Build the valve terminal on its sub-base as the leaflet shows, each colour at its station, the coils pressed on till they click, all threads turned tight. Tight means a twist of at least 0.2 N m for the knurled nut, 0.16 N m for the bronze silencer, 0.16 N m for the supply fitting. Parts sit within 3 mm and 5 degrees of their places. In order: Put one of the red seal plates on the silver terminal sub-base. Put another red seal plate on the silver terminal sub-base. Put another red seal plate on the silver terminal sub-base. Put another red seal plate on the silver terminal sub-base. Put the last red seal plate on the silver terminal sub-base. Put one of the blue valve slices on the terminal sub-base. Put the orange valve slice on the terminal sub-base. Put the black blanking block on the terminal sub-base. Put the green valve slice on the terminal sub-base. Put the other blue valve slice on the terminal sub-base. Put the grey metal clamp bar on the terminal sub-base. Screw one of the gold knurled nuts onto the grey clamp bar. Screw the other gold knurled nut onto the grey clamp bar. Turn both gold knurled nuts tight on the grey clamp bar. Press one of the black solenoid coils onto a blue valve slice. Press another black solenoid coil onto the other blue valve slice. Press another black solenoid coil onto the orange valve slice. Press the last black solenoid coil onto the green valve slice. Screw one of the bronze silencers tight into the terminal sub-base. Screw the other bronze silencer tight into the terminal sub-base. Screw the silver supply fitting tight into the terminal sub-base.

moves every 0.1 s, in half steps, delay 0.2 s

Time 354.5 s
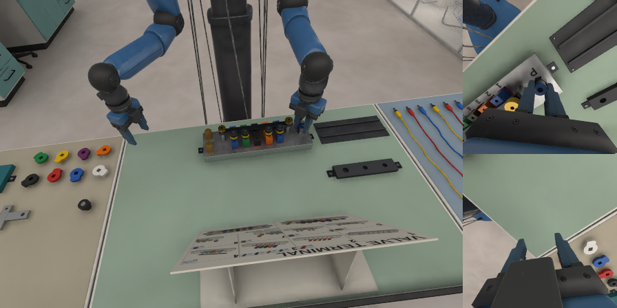C554 R411647380500600500461500408060e442588454 L549652384499600499567500426022e545587464

L507500510500618497500
L507500507500618497500
L507500507500618497500
L508500504500618497500
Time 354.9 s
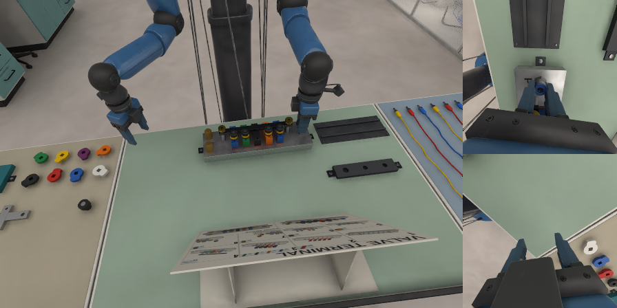C554 R411647380500600500461500408060e442588454 L549653384499600500483499401022e545587464

L508500504500618497500
L507500503499610498510
L506500501499576498508
L506500501499538498500
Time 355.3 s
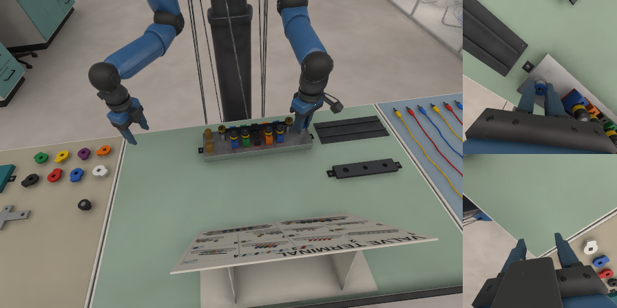C554 R411647380500600500461500408060e442588454 L549653385499600500413499451023e545587464

L504500499499514498500
L503500500
hold
hold
